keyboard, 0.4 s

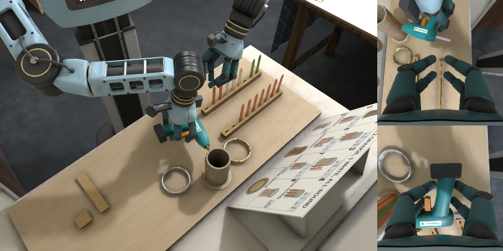R -53 689 462, -17 98 -3, -40 -4 91, 29, tips 19 -15 131, 19 31 131, -19 28 131, -19 -34 131. L 46 620 581, -40 84 -38, -66 2 75, 14, tips 19 15 131, 19 -15 131, -19 -15 131, -19 15 131. Base. Camera 777, -2 82 57, 100 3 0

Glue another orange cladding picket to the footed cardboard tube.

R> x15
